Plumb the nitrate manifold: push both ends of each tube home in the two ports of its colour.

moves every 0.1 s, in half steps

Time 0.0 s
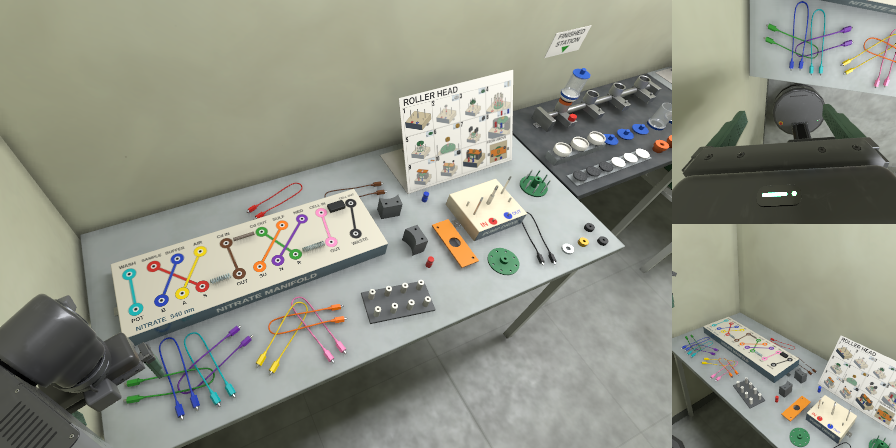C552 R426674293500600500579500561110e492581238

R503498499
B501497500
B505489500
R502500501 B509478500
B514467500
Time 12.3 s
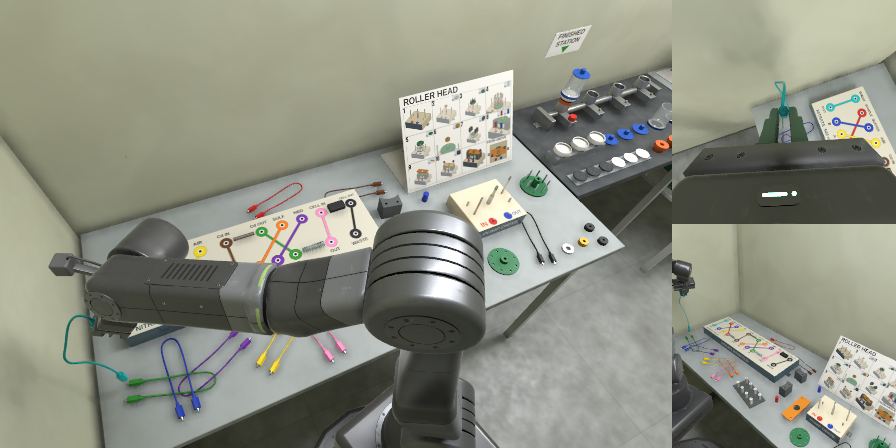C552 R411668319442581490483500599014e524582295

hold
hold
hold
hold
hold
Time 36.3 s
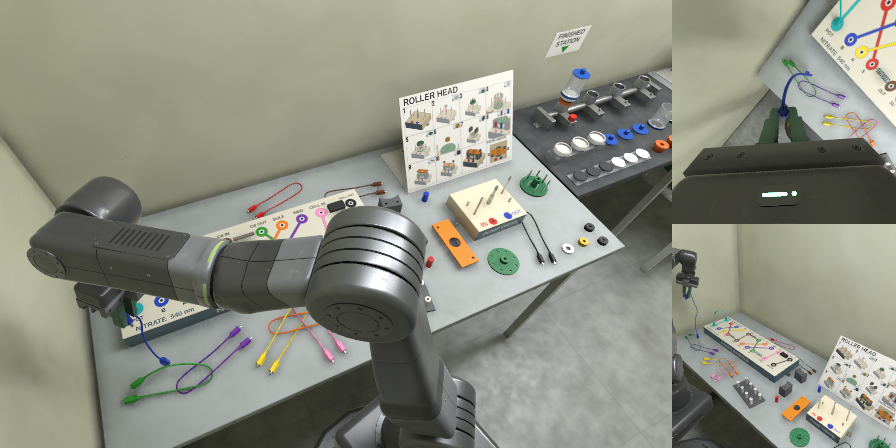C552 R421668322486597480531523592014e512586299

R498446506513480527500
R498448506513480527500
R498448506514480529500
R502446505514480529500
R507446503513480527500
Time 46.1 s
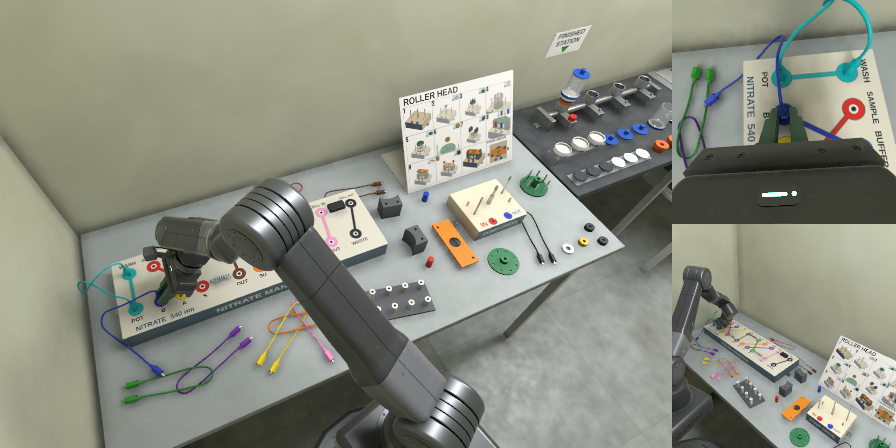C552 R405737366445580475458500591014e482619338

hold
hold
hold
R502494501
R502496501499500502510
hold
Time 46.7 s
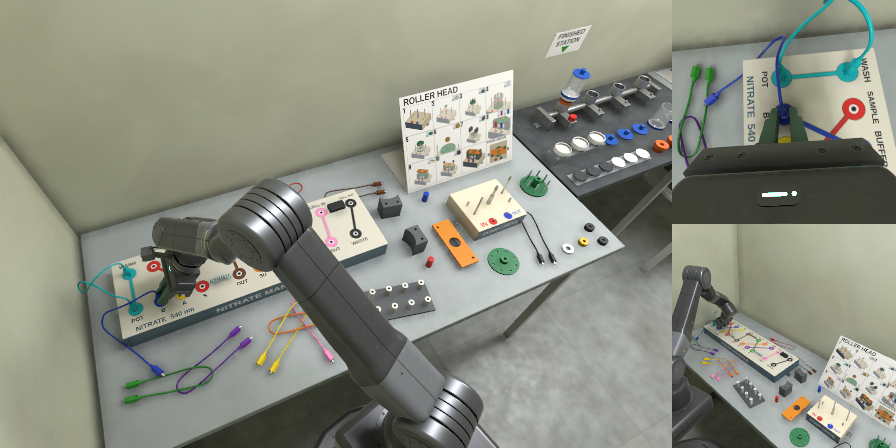C552 R405737366446580475458500591014e482619337

hold
hold
hold
hold
R506496500
R520476504499502497500
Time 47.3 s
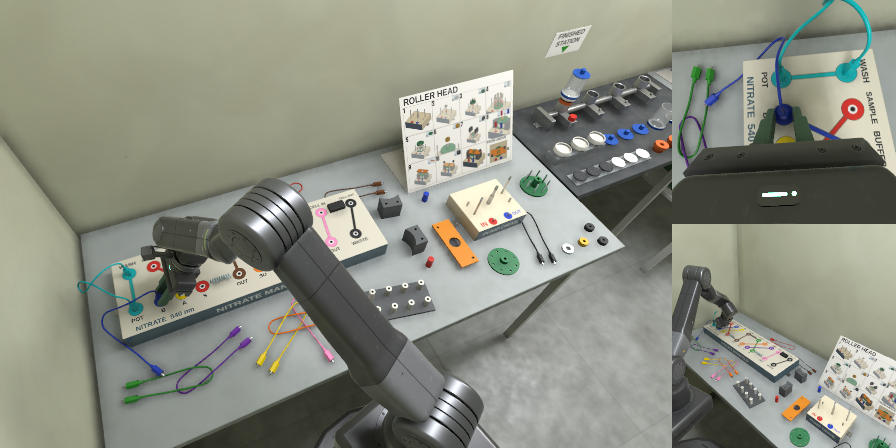C552 R405736366446580475458500591024e482618337

R536458508496506494500
R543460506491514490500
R541472499484522485500
R535484493483526482500
R533490492483526482500
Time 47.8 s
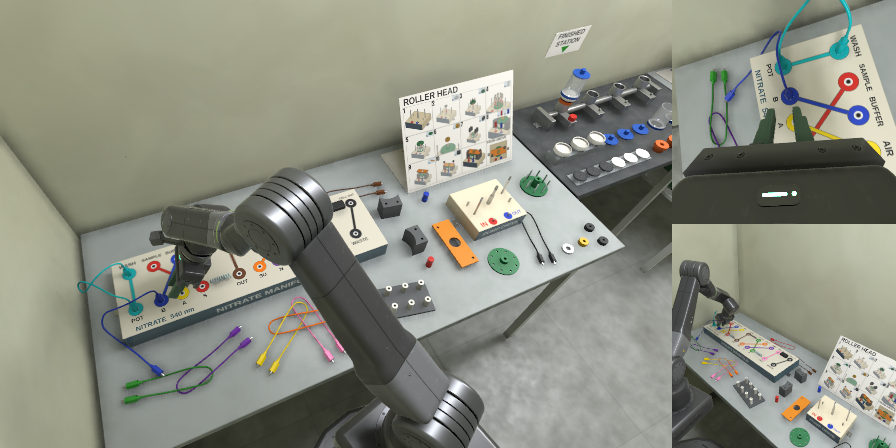C552 R415728367451583475474513596024e489611335

R532494489481526482500
R533498487481526482500
R532500485481526482500
R534500486481526482500
R533500487483526482500
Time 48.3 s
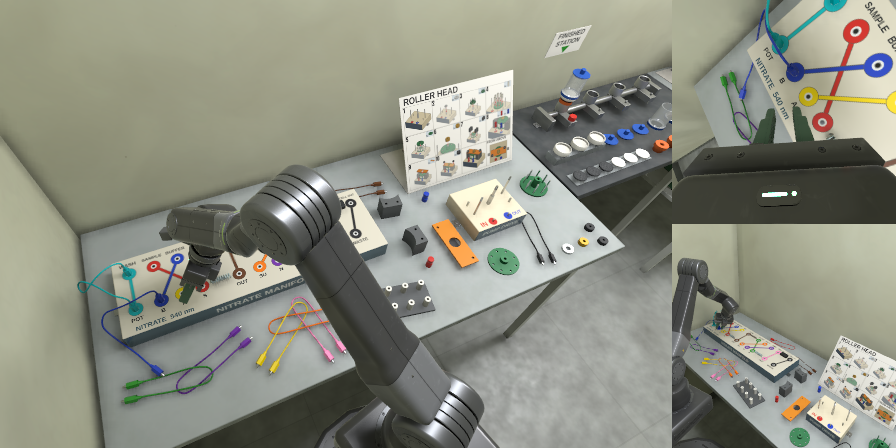C552 R423728363458586471502533594024e491608334

R531500487483526482500
R532500485481526482500
R532502485481526482500
R534502486481526482500
R534502486481526482500
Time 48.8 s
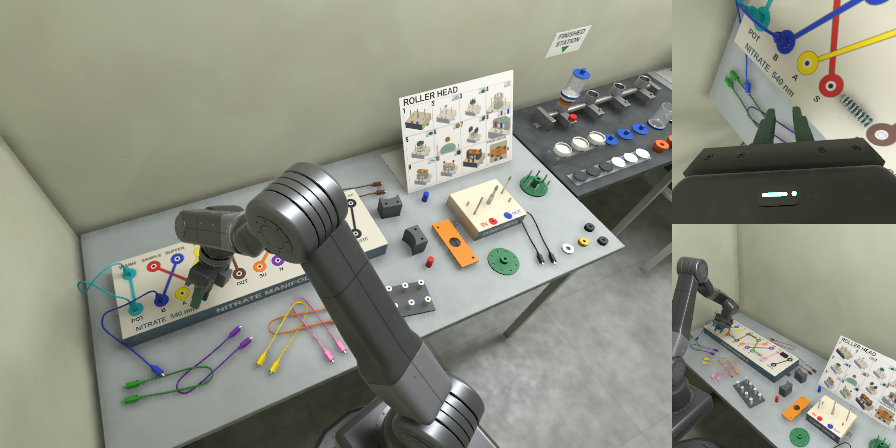C552 R432728359465587466531545583024e493606333

R531500487483526482500
R532500485483526482500
R532502485481526482500
R531502487481526482500
R533502487481526482500
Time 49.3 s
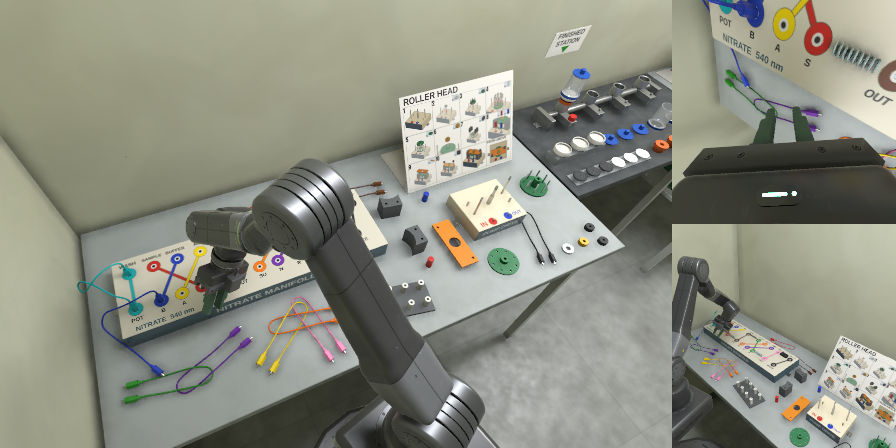C552 R439729356470586459556550566024e495605334

R534502486481526482500
R532502485483526482500
R532502485483524482500
R532504485481524482500
R531506487481526482500
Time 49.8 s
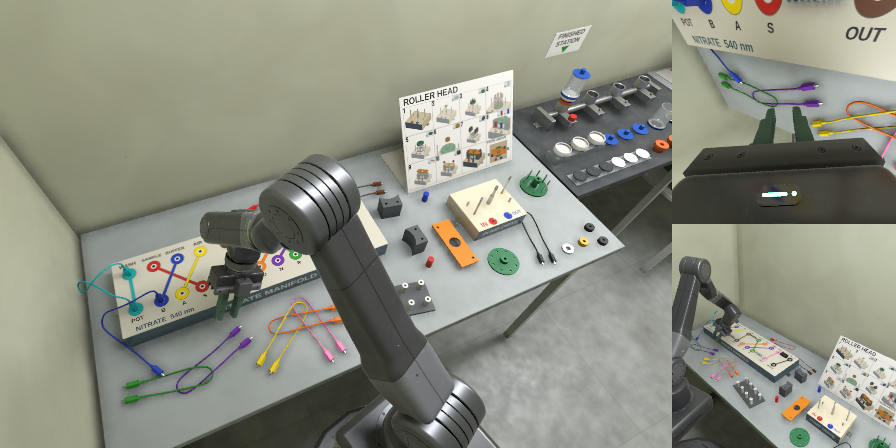C552 R448730352474584452578548541024e497605336

R531506487482526480500
R531504487483526482500
R531506487483526482500
R531506487481526482500
R532508485481526482500
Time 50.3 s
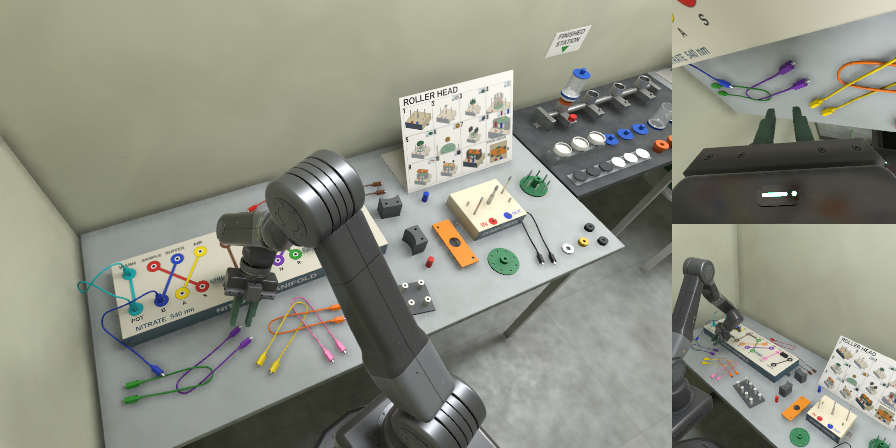C552 R456732348475578443593536508024e499606339

R531510487483526482500
R531510487483526482500
R529510486481526482500
R529512486481526482500
R529514486481526482500
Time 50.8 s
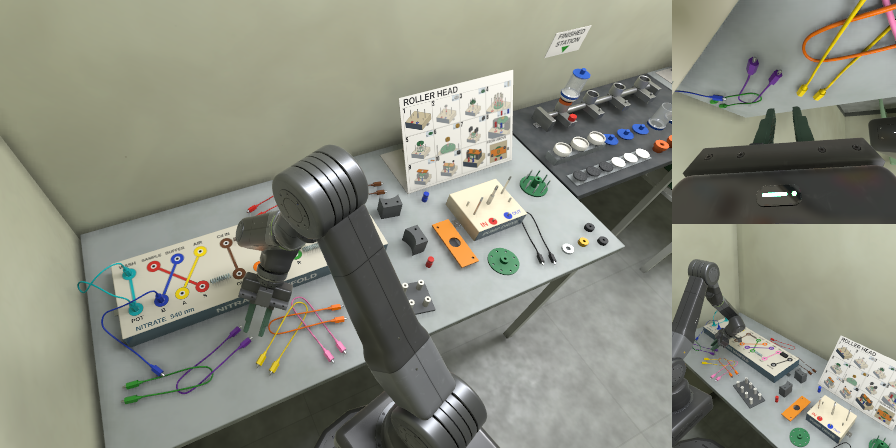C552 R464735345473573437596521482024e500608344

R529514488483526482500
R526514489485524483500
R524514488486520486500
R521512491489514489500
R513506494
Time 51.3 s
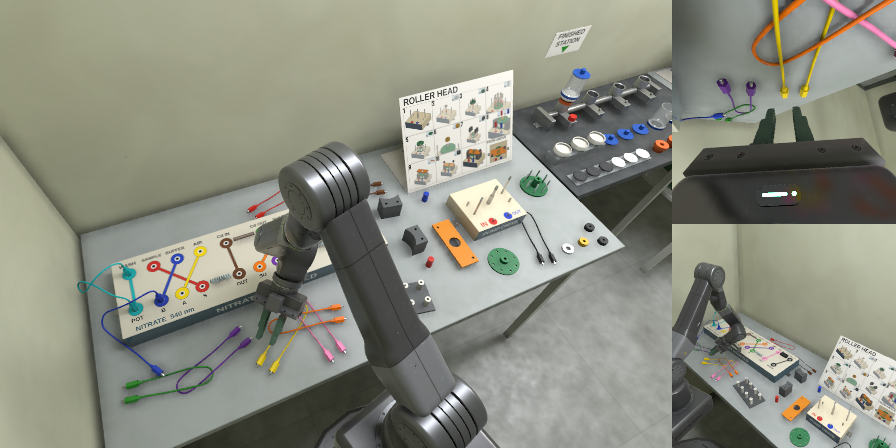C552 R471739342469567433591501459024e501611350

R503502497498502499500
R501500498
hold
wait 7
R492514482500502500500
R484528465
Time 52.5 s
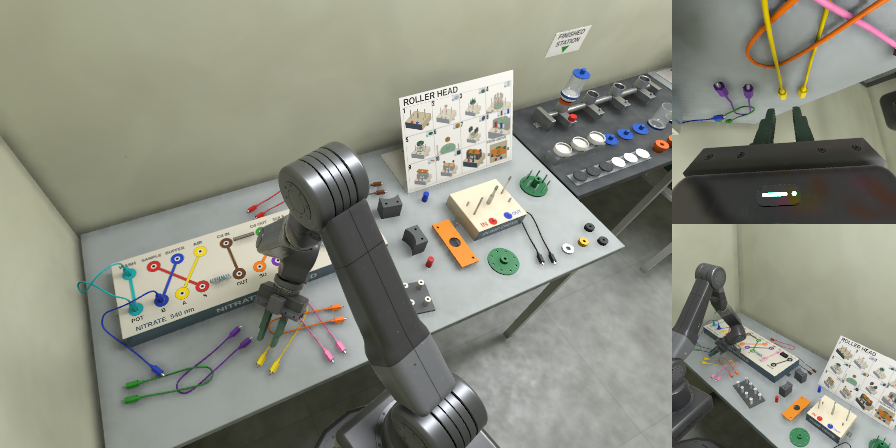C552 R471741340468567433590500457024e500612350

R485538464500502500500
R487540473
R493534484
R499524493
R503512499
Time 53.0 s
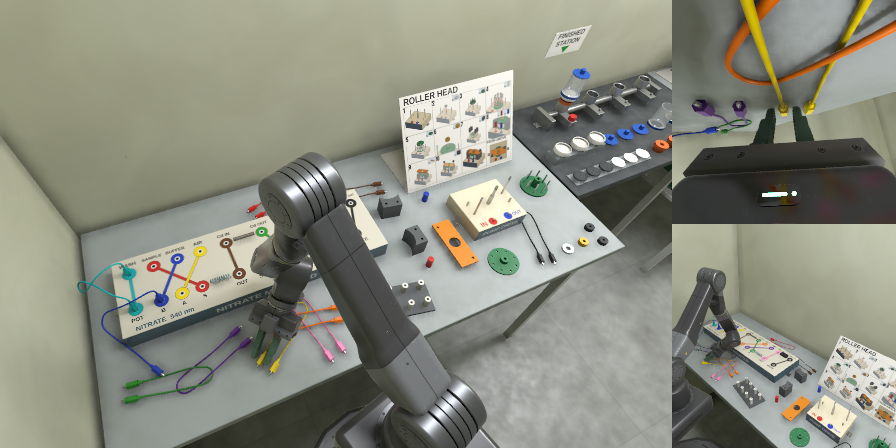C552 R467750334468567433590500457024e493619352

hold
hold
R501500498500500500476
hold
hold
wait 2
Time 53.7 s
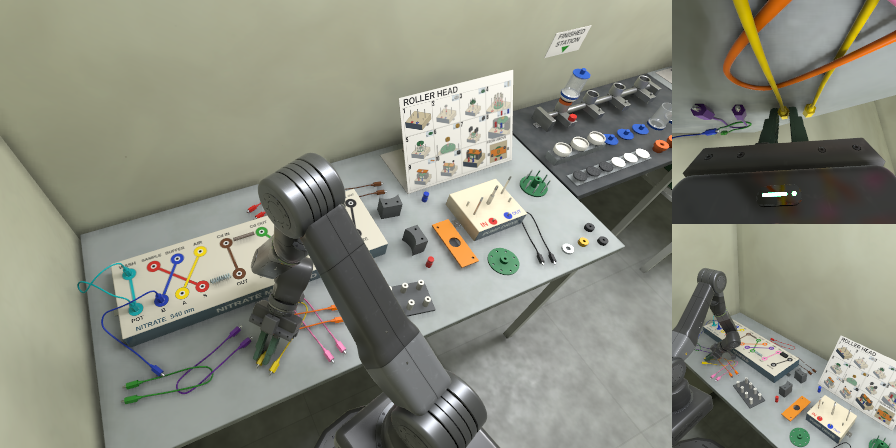C552 R468751334468567433590500457015e493620352

hold
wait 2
R506470507
R512438513
R524418525
R533414537
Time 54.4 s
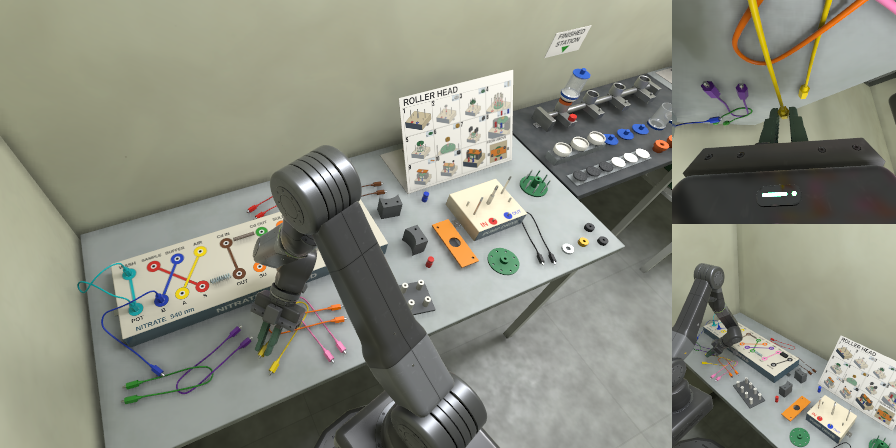C552 R470740337468567433590500457014e500611348

R537412547500500500500
R538414550
R539414548504496501500
R540414546507492505500
R538414544511486509500
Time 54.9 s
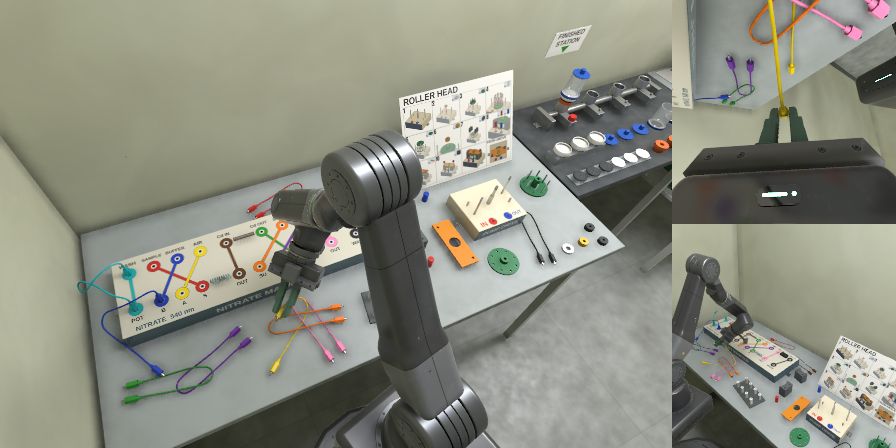C552 R481716351468568434591503459014e518597341

R535414542516480513500
R530418538520478515500
R528424533521476517500
R527424528521474517500
R526424526521474517500
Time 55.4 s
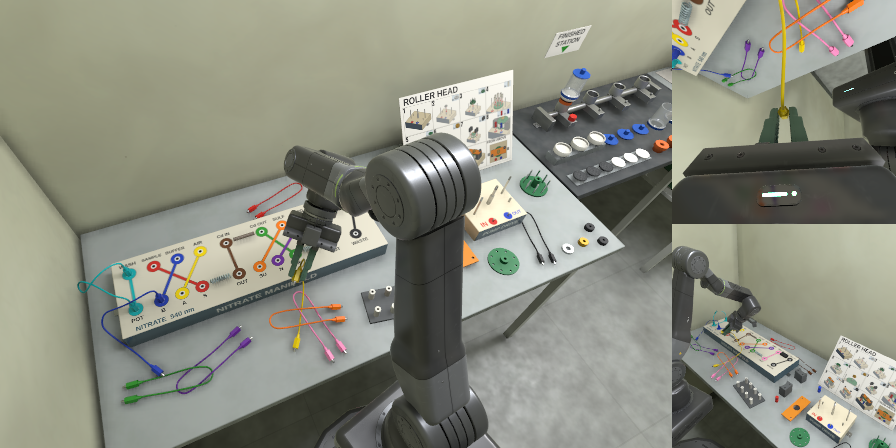C552 R489694361471576441596522481014e530588329

R524422521522476515500
R524422516522476515500
R522420509521476517500
R521418502521474517500
R518418492521474517500
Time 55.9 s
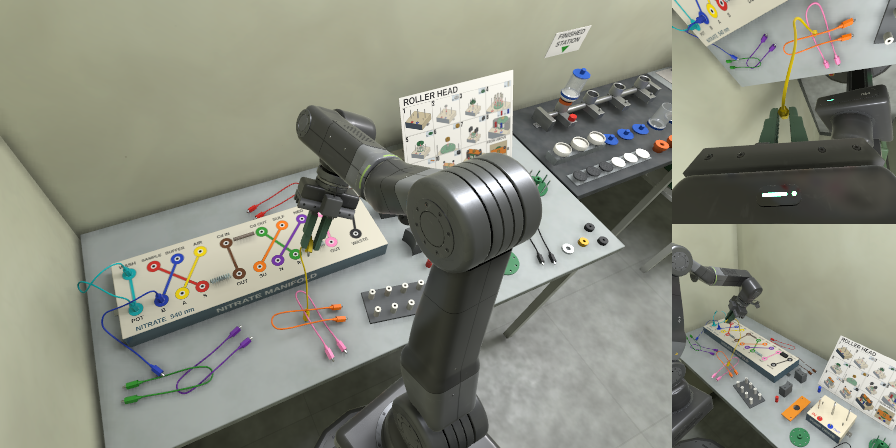C552 R496672365471583451592538510014e539582314

R516418483521476517500
R512420475521476517500
R508424469522476515500
R498436467518478514500
R489450468514482512500
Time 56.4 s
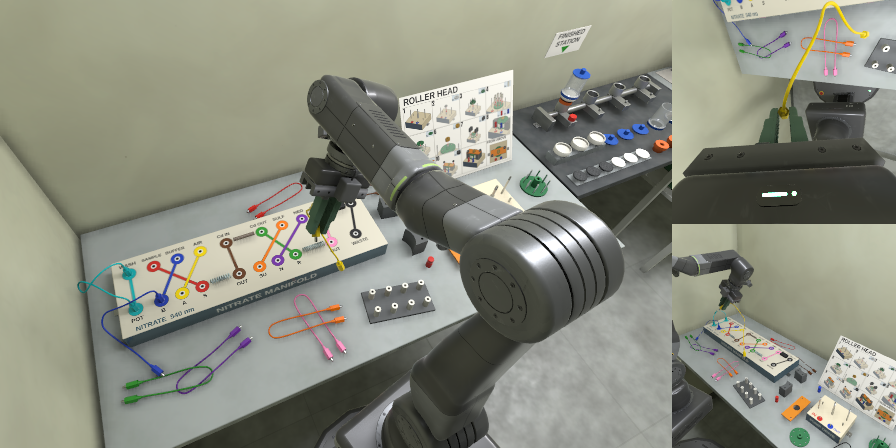C552 R498651358469587462580546538014e549578296

R488466476510486508500
R492476484507492505500
R495488491503496503500
hold
hold
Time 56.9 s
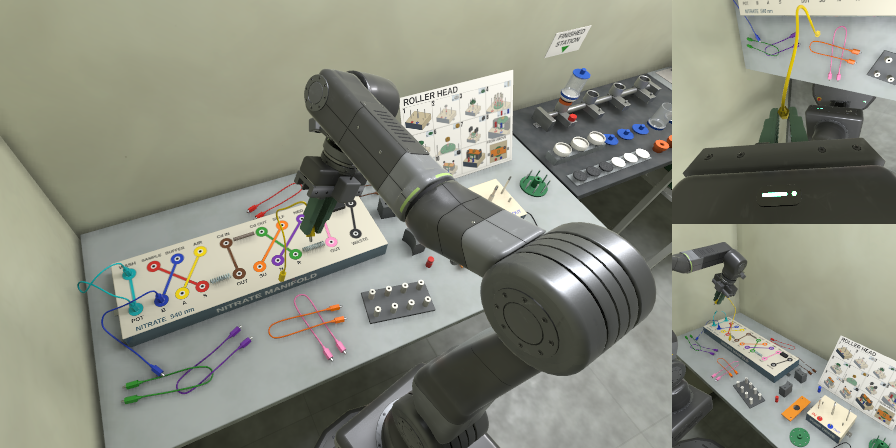C552 R496646355467588464575547547014e552578291

hold
hold
hold
hold
hold
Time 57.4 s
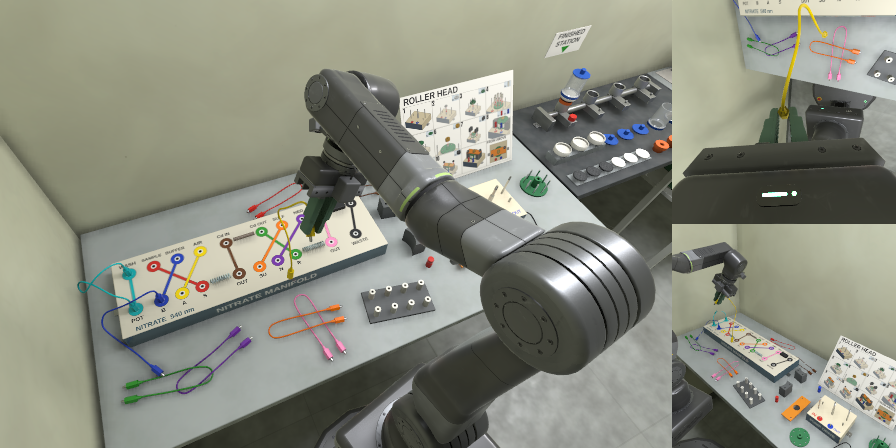C552 R496646355467587464575547546014e552578291

hold
hold
hold
hold
hold
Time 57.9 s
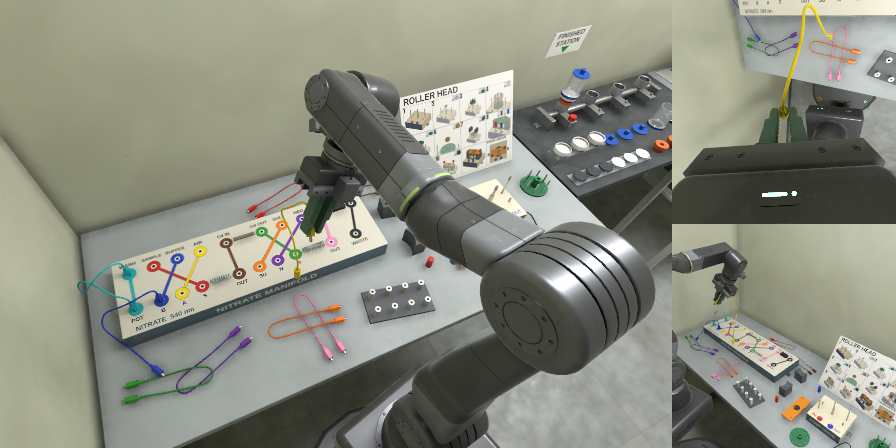C552 R496646355467587464575547546014e552578291

hold
hold
hold
hold
hold
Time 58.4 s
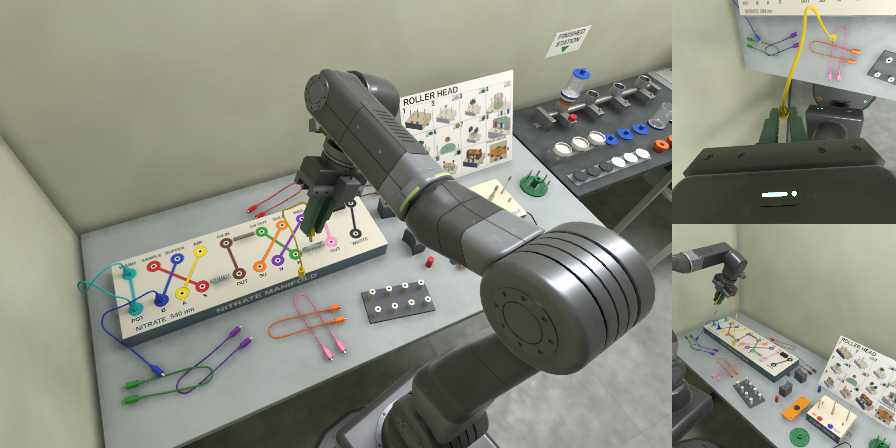C552 R496646355467587464575547546014e552578291

hold
hold
hold
hold
hold
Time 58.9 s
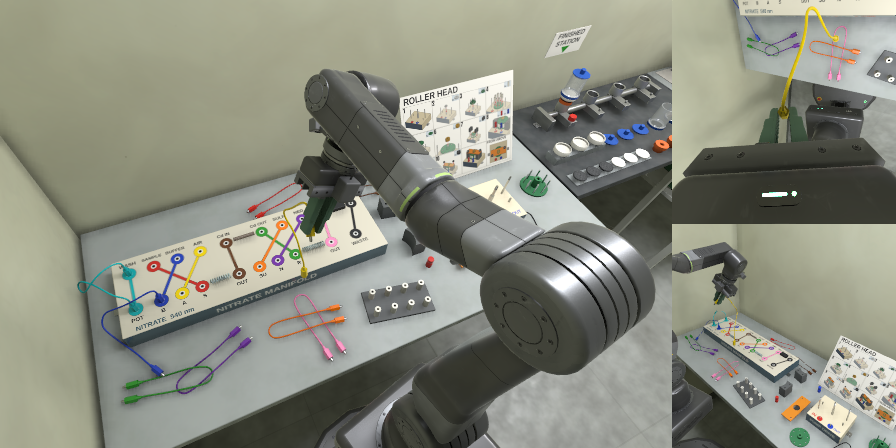C552 R496646355467587464575547546014e552578291

hold
hold
hold
hold
hold
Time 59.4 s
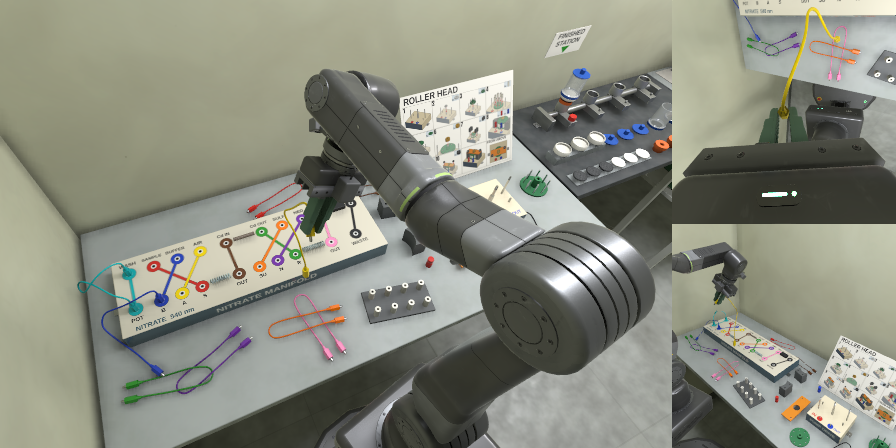C552 R496646355467587464575547546014e552578291

hold
hold
hold
hold
hold
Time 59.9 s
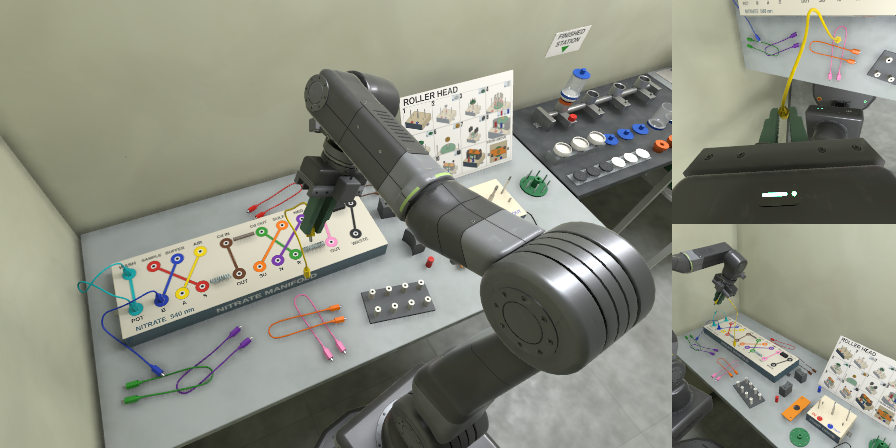C552 R496646355467587464575547546014e552578291

hold
hold
R475500488503496503500
R449500477509492506500
R438498471513486510500
R437498468516482513500
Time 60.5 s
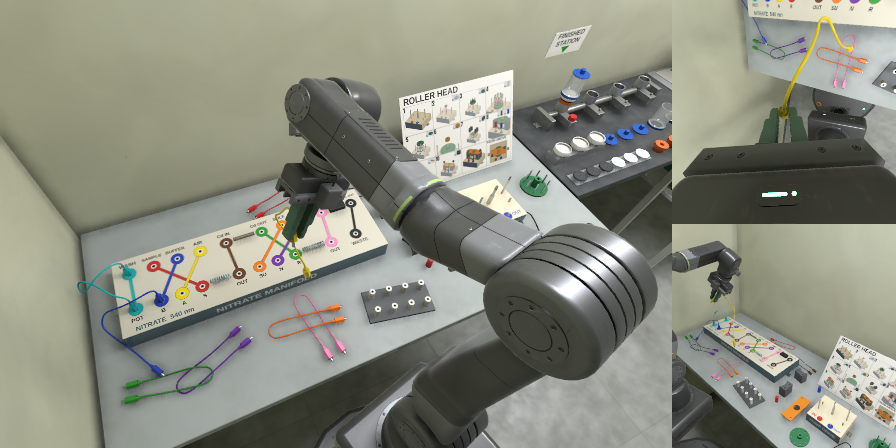C552 R487646351466588467570547554014e552578290

R437500468519478516500
R438500471521476517500
R438498471523474518500
R438498471522474520500
R438498471522476520500
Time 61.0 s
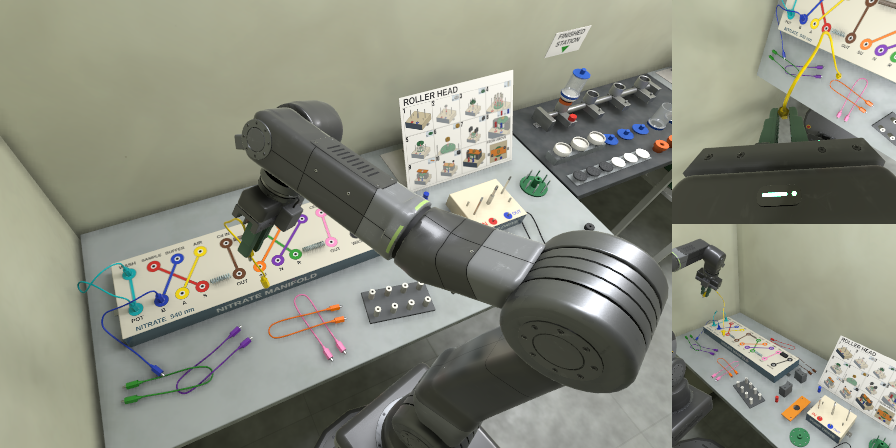C552 R469646343459588477548543577014e555578288

R440500472521476517500
R440504473521474517500
R438508473523474518500
R440514473523476518500
R445522476520476519500
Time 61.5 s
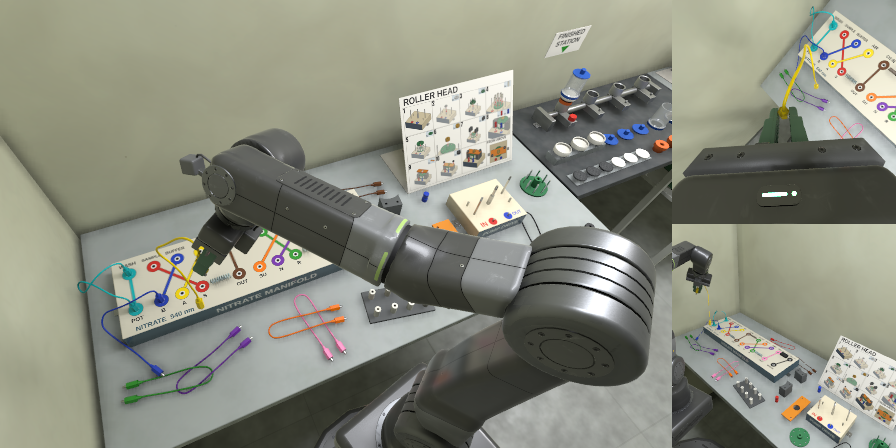C552 R452648336450585485521530593014e554578289

R449536482520474519500
R456546486523474518500
R464554492523476518500
R476558497521476517500
R484564502519478516500
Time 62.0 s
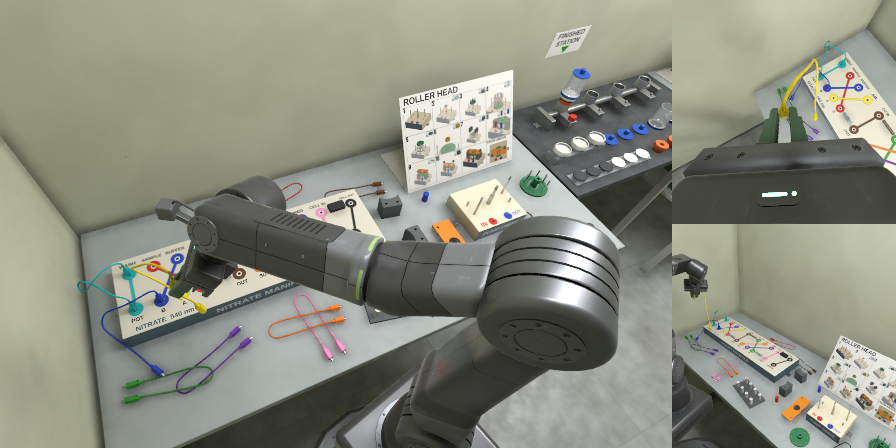C552 R441661332439579488494511599014e548578292

R490568504518482514500
R493570508511486509500
R494570510507492505500
R494570515
R495568517
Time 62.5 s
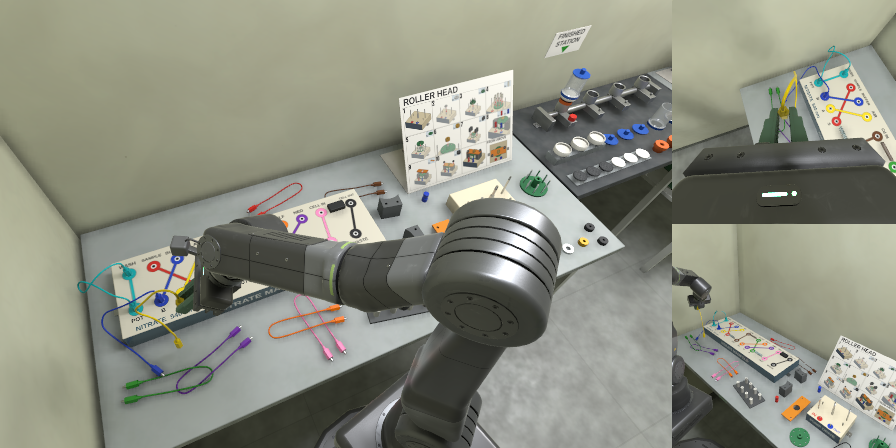C552 R438680335435575489483500599014e537579298

R495566524
R492562531
R491560537
R492556542
R492552546
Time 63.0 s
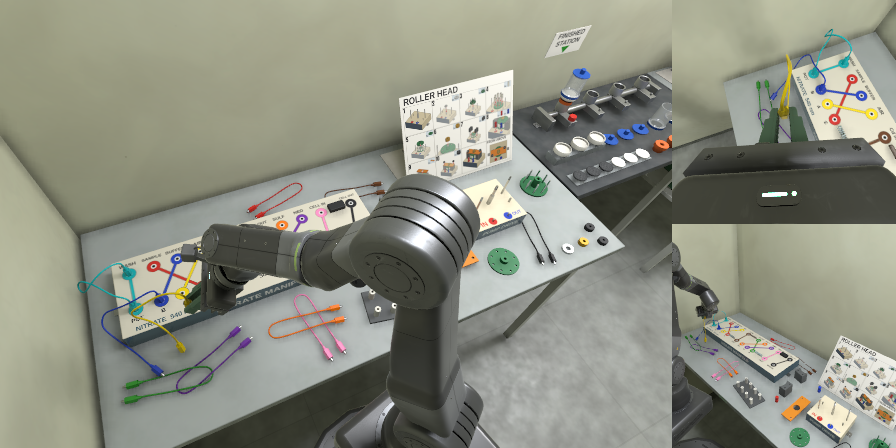C552 R436696343435575489483500599014e522584309

R491548550
R491544555
R490540556
R490540556
R488542556
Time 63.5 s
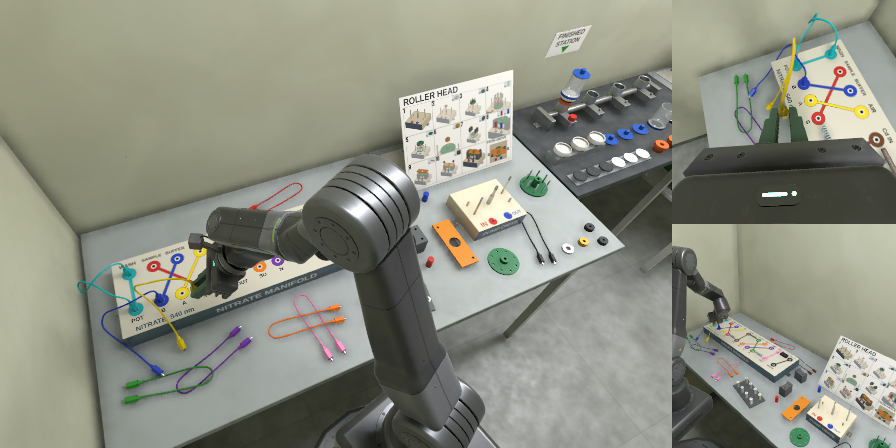C552 R433710359435575488483501599014e511592323

R489544554
R488548547
R485554537
R481558527
R468552515
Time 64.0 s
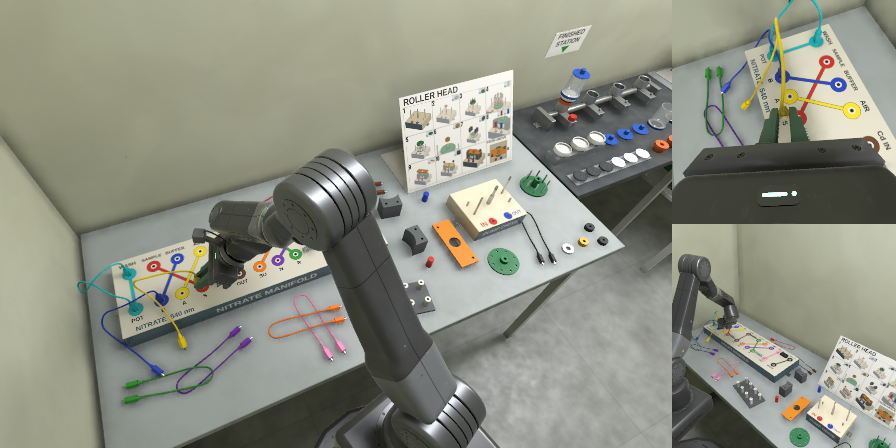C552 R428725371435575489483501599014e501603336

R455544504
R450528495
R454512492
R471502492
hold
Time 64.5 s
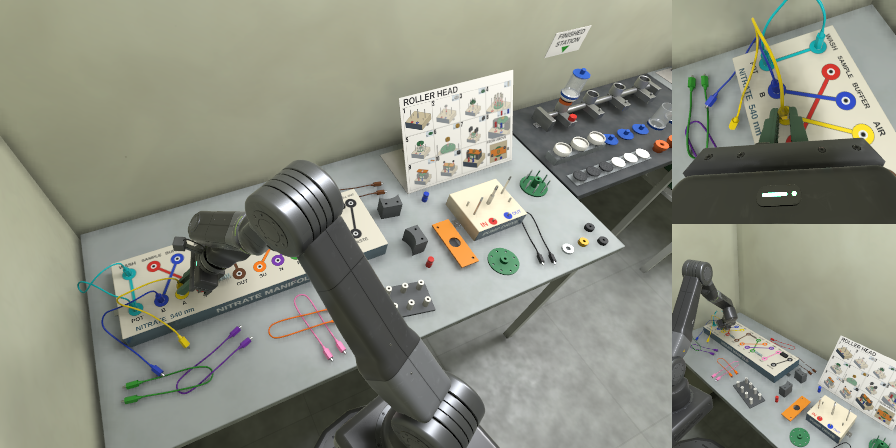C552 R417732371435575489483500599014e492610338

hold
hold
hold
hold
hold
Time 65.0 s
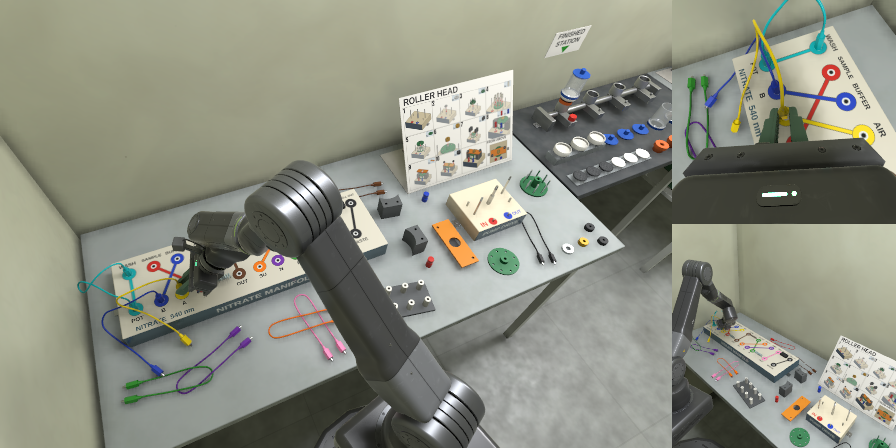C552 R417732371435575489483500599014e492610338

hold
hold
R501498503
R499498504
R499504502
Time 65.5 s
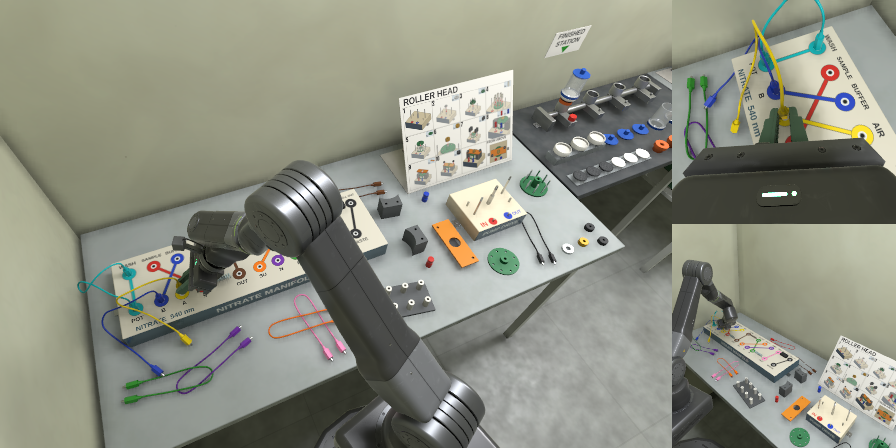C552 R416732371435575489483500599014e492610338

R500510500
R503516499
R503520499
R503524499
R502530501
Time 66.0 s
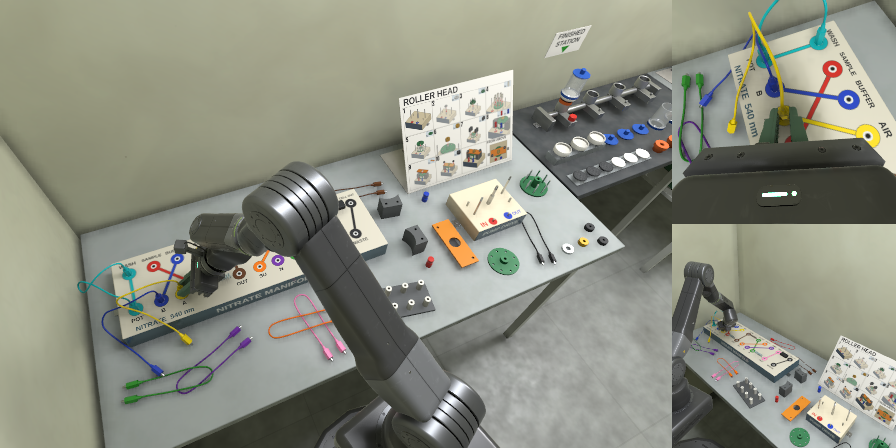C552 R416735371434574489483500599014e490613340

R502536501501500498500
R502536501
hold
R502532501
R502514501
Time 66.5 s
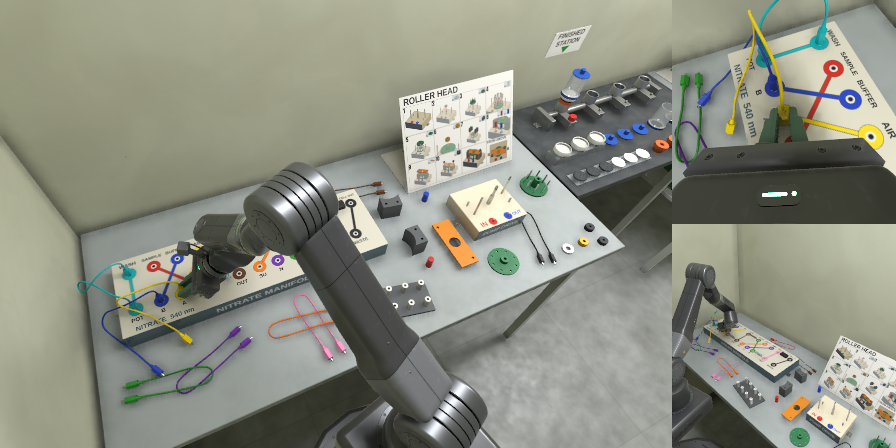C552 R416737371432573488483500599014e490614341

R502496501
R503492499
hold
hold
R504494501
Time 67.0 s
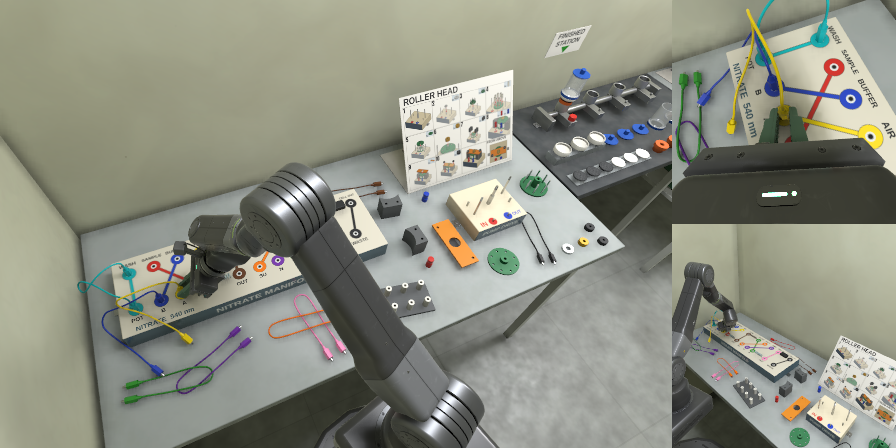C552 R416737371435575489483500599014e490613340

R504496501499500502510
R504498501
R504498501502500501500
hold
R506494500
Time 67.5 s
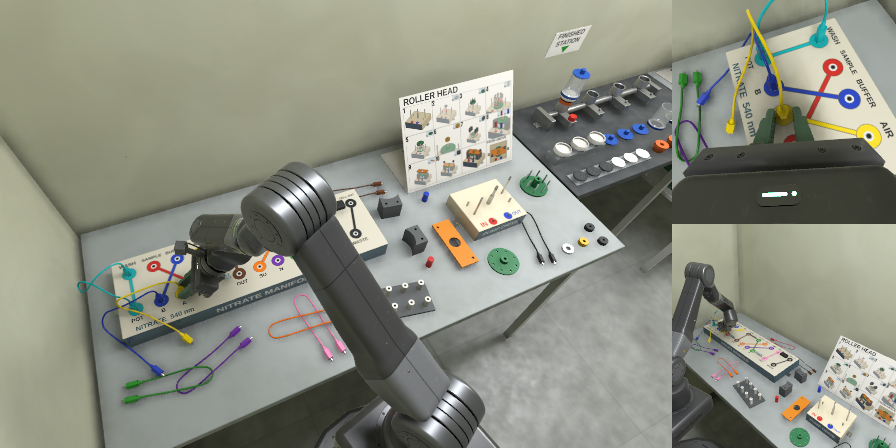C552 R416736372435575489483500599024e490613340

R521476506498504499500
R540460514494508498500
R543462522490516494500
R536474529484526491500
R528486533480530490500
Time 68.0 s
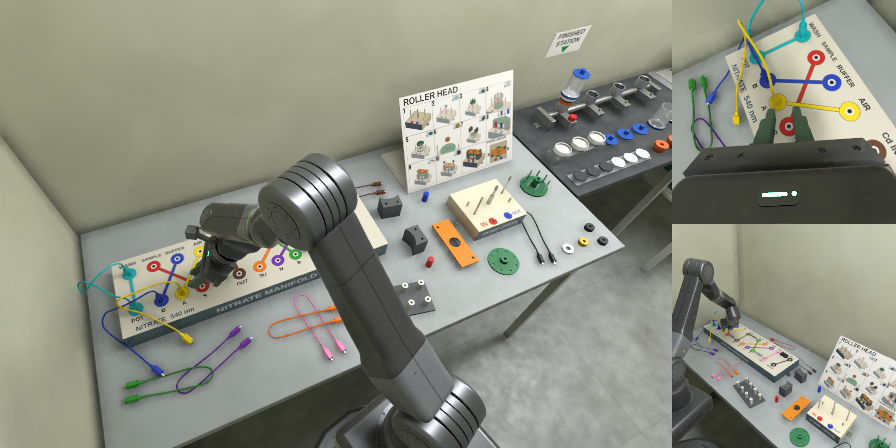C552 R424729376436577491496508600024e497607339

R523492533480530490500
R519496533480530490500
R518498535482530491500
R520500536482530491500
R518500535480530490500
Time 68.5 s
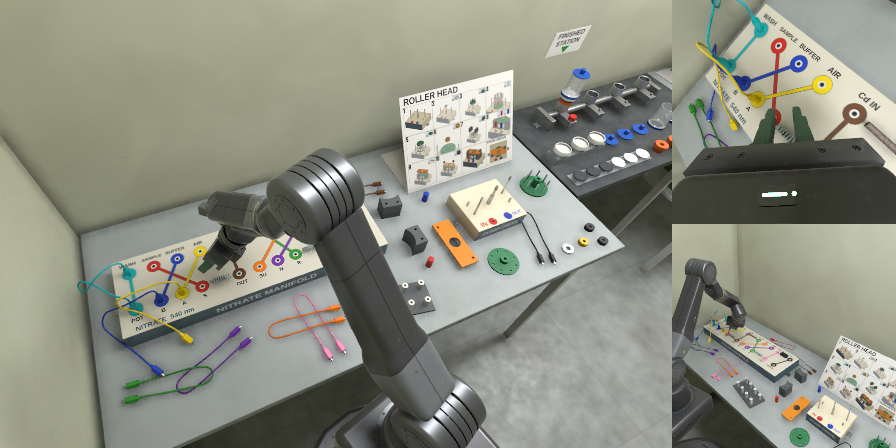C552 R429728385441580494522524595024e499607341

R518500535480530490500
R518500535482532491500
R518500535482532491500
R518500535482530491500
R518502535480530490500
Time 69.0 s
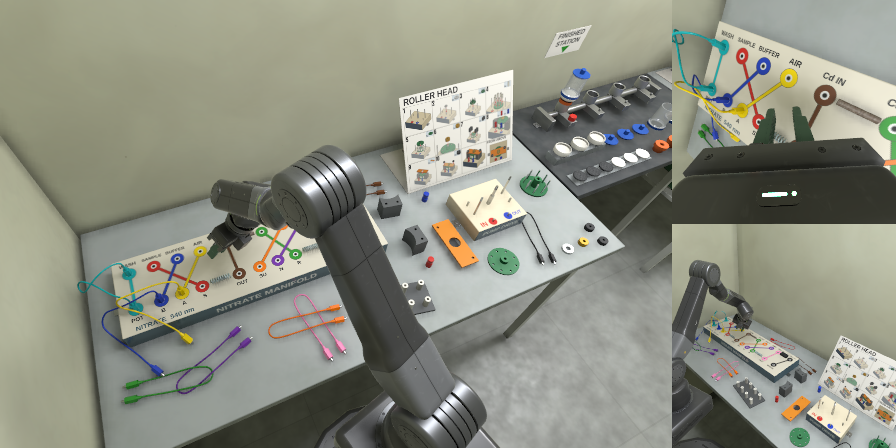C552 R434728395447585495551536578024e500609345

R517502537480530490500
R518502535482530491500
R518500535482530491500
R518500535482530491500
R518502535480530490500
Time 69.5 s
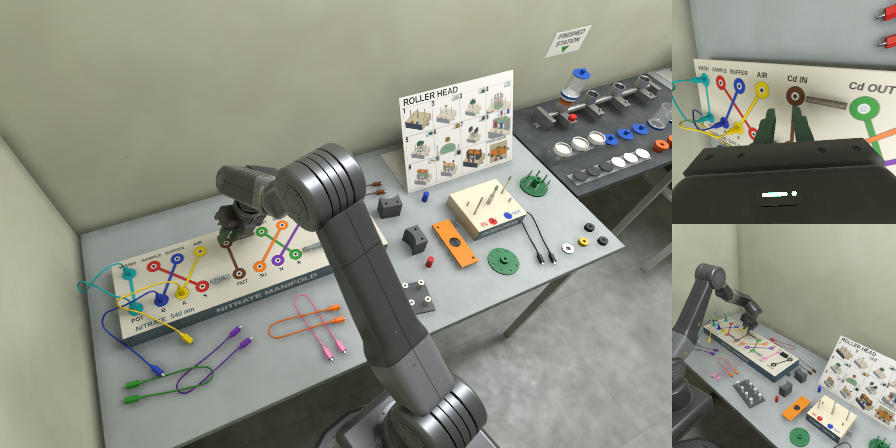C552 R440729406454588493575543550024e500613350

R516502535480530490500
R518500535482530491500
R518502535482530491500
R516502535482530491500
R518502535482530491500
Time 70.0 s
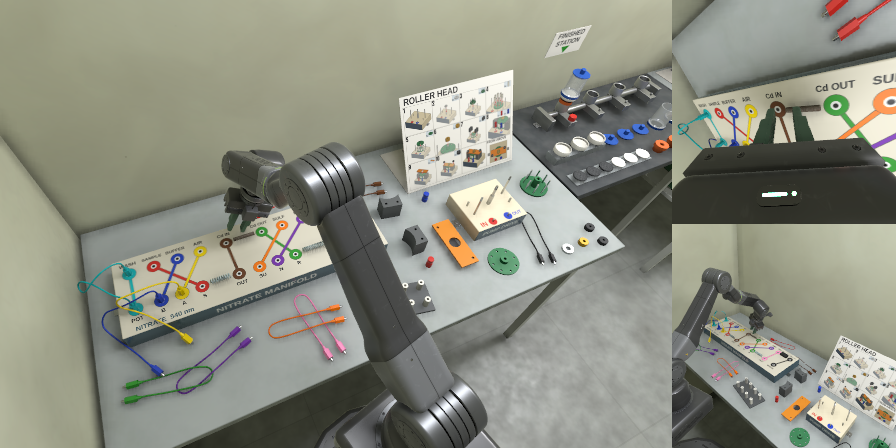C552 R444730416460591489589542518024e501618357

R518502535482530491500
R516504535480530490500
R516504535480530490500
R518504535482530491500
R519504533482530491500
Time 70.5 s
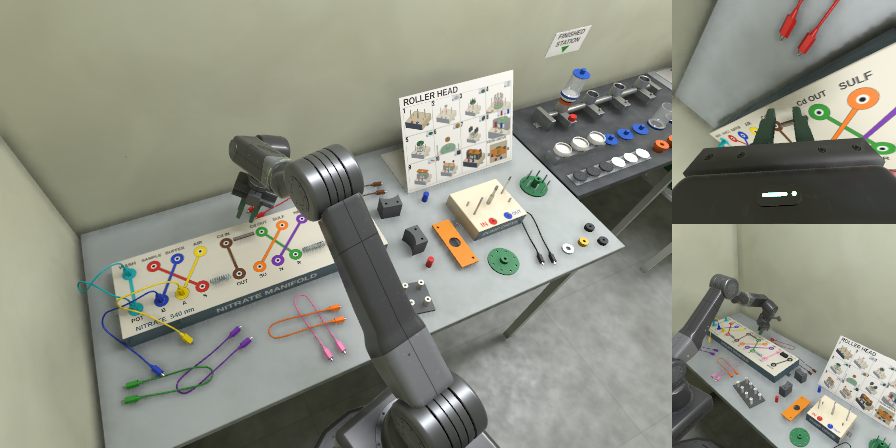C552 R449731426464592483593533484024e501626364

R519506533482530491500
R516506535482530491500
R516508535480530490500
R517510533480530490500
R517510533482530491500
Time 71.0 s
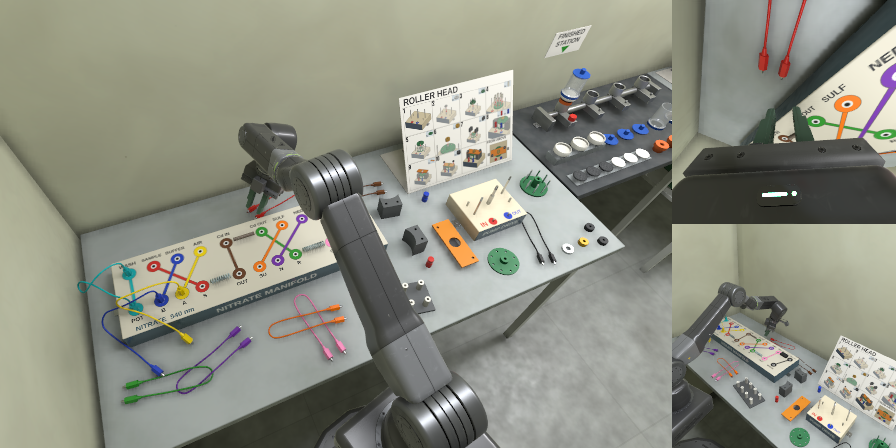C552 R454734436467591476586519453024e503636372

R517510533482530491500
R515510532482530491500
R514512529482528491500
R515512528485522494500
R512510524491516496500
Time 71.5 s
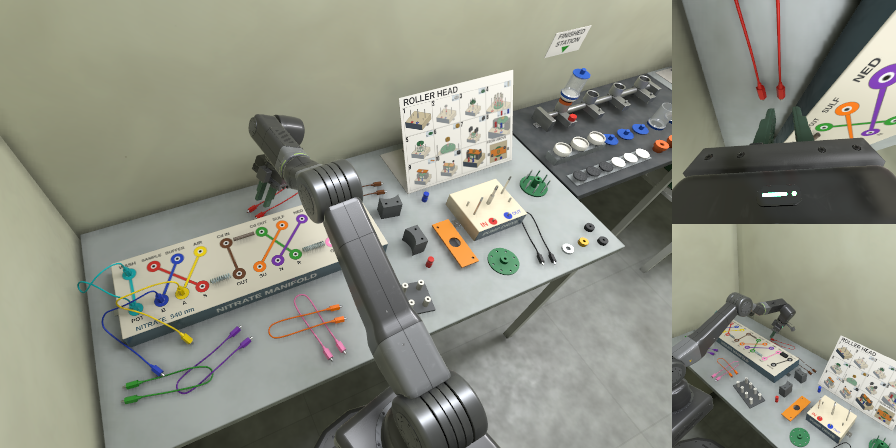C552 R458737444468590470573503432024e505649380

R506504513494510498500
hold
hold
hold
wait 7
R492518488
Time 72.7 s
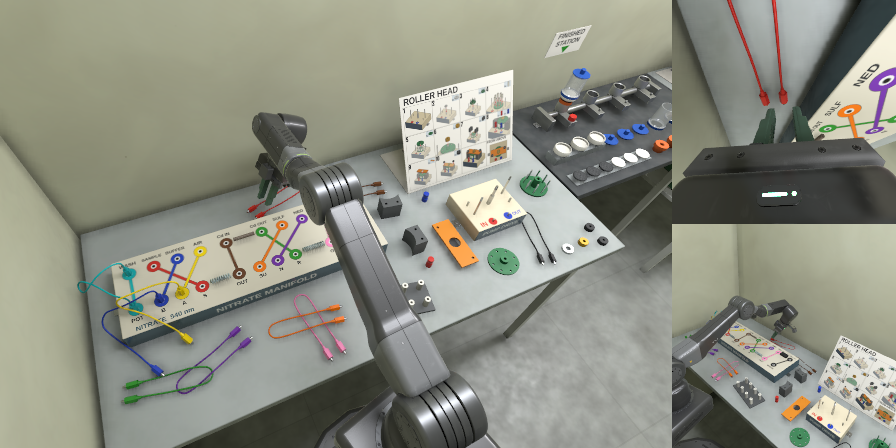C552 R459738447467589469569500427024e505652382

R484538481
R481548482503498499500
R486546486
R493538491
R498526495
